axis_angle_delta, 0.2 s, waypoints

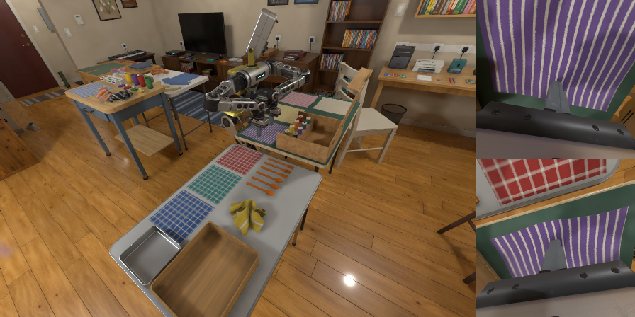R 278 -263 13, 0 0 -100, -100 -3 0, 0. L 268 -94 13, 0 0 -100, -100 -3 0, 0. Base. Camera 899 -1179 728, -52 57 -63, 78 63 -7

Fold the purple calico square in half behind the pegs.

right position: 0.0 0.0 -0.3; rotation: 0.49 0.86 0.10 0.2; gripper: 0.0
left position: 0.0 0.0 -0.3; rotation: 0.11 0.73 0.67 0.2
